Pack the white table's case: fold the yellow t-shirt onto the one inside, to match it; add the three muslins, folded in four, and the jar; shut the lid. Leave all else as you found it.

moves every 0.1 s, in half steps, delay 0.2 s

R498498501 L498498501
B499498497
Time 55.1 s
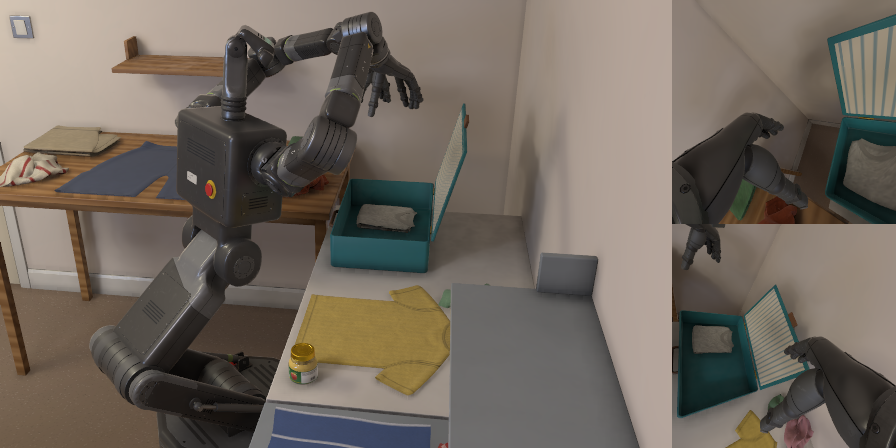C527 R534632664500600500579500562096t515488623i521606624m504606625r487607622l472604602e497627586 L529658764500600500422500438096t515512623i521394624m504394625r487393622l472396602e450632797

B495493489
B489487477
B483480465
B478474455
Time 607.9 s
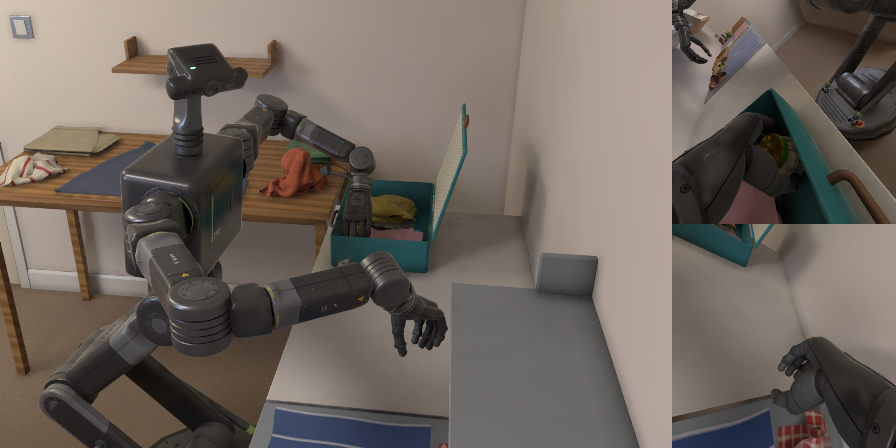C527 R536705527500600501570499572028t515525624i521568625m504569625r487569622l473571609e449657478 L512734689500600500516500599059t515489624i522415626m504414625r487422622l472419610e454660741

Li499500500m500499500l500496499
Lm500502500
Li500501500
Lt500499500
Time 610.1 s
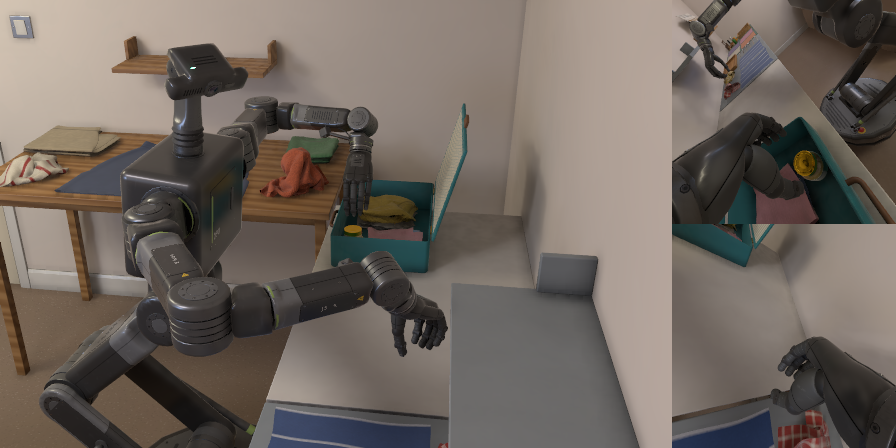C527 R536705527500600501570499572028t515525624i521568625m504569625r487569622l473571609e449657478 L512704689501600500516500599074t515498624i521409626m504409625r487408622l473408608e449661742

hold
hold
hold
B499500500
B491500500
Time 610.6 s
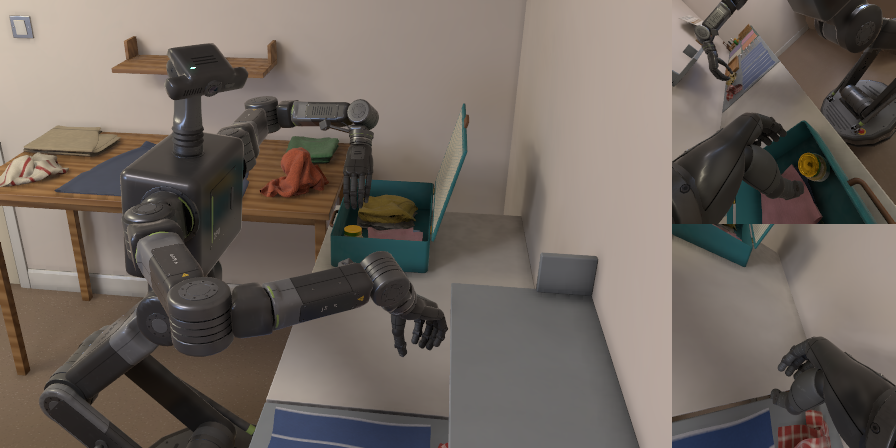C527 R536705527500600501570499572028t515525624i521568625m504569625r487569622l473571609e449657478 L512701689500600500516500599074t515498624i521409626m504409625r487408622l473408608e450661742

B476500500
B461500500
B453500500
B456499500
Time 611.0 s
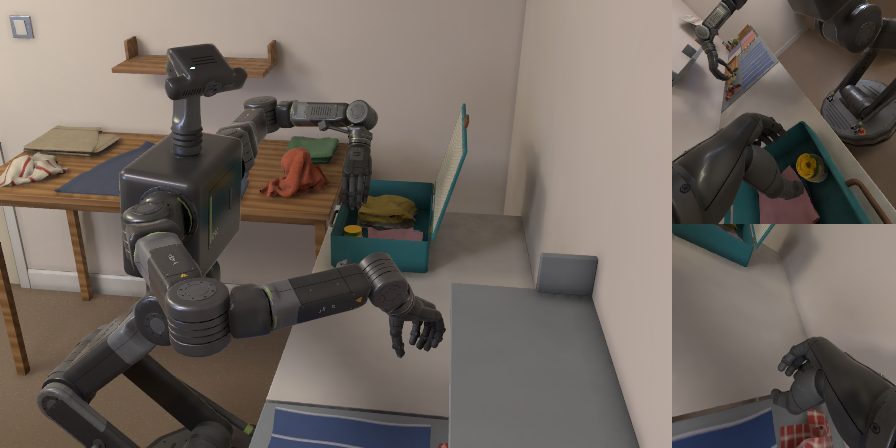C527 R534706527499600501570500572028t515525624i521568625m504569625r487569622l473571609e445657479 L510702689499600501516499599074t515498624i521409626m504409625r487408622l473408608e446661743

B468499500
B486500500
hold
hold
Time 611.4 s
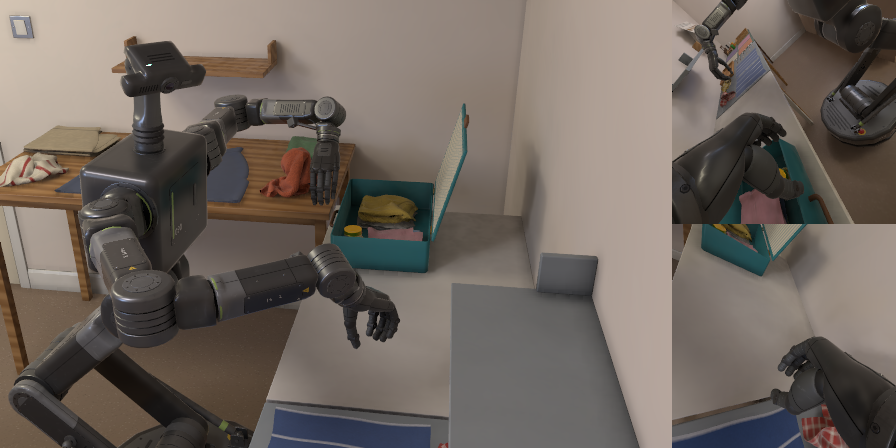C527 R513704532501600501570499572028t515525624i521568625m504569625r487569622l473571609e428657482 L489700694501600500516500599074t515498624i521409626m504409625r487408622l473408608e429661746

L502500499
R489492500499500498500
hold
hold
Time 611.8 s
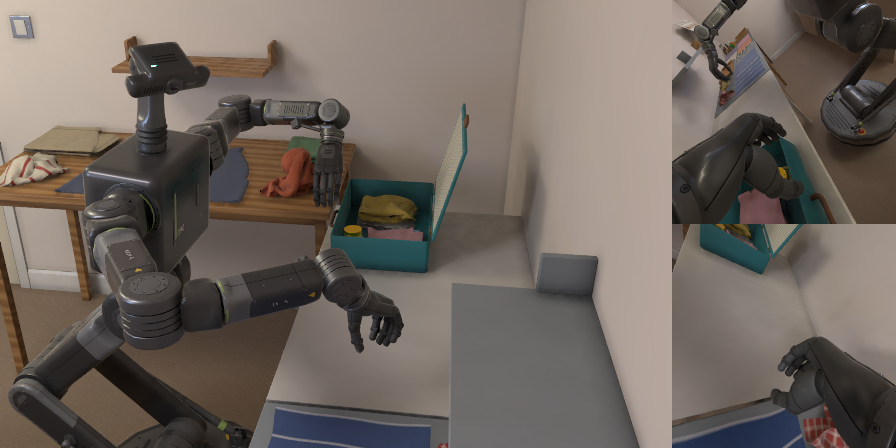C527 R516706531499600501570500572028t515525624i521568625m504569625r487569622l473571609e429657483 L493702693500600501516500599074t515498624i521409626m504409625r487408622l473408608e429661747

hold
hold
hold
hold
